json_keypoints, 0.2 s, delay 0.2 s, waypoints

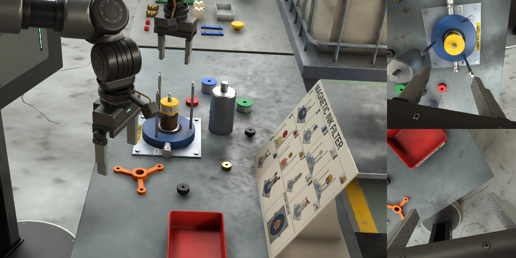R 563 -267 283, 0 0 -100, 0 -100 0, 110. L 450 264 254, 0 1 -100, -100 -7 0, 66. Base. Camera 1044 -1108 947, -30 79 -53, 92 39 5
{"right": {"points": [563.1, -267.5, 403.1, 563.1, -202.4, 283.1, 563.1, -332.4, 283.0]}, "left": {"points": [449.3, 262.5, 374.2, 406.7, 260.5, 254.1, 492.6, 266.5, 254.3]}, "base": [0.0, 0.0, 0.000]}

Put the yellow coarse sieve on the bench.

{"right": {"points": [563.5, -266.5, 403.0, 563.4, -201.5, 283.1, 563.4, -331.5, 283.0]}, "left": {"points": [452.2, 234.6, 289.8, 408.9, 239.4, 169.8, 495.3, 230.4, 169.8]}, "base": [0.1, 0.0, -0.001]}
